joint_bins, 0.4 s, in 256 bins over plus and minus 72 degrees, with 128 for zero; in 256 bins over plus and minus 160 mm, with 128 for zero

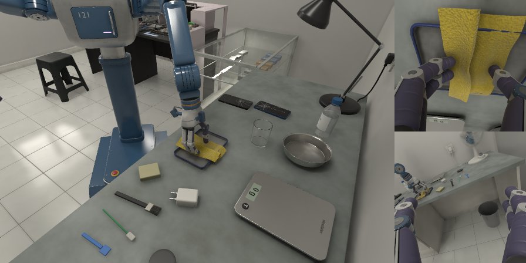R joints 128 61 101 69 -55 -50, 575 -311 951, 68 72 -11, 64 -67 -37, 126, tips 0 -75 146, 12 74 147, -12 74 147. L joints 114 11 69 -15 -33 -43, 678 335 824, 18 11 -98, -71 70 -5, 51, tips 0 52 147, 12 -15 146, -12 -17 147. Torso joints 706. Camera 1218 226 1316, -77 15 -61, 18 98 2

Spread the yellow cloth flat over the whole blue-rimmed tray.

128 127 128 128 128 128 255 128 128 128 128 128 128 128 128 128 128 128 127 128 128 128 138 128 131 129 128 116 128 128 116 128 128
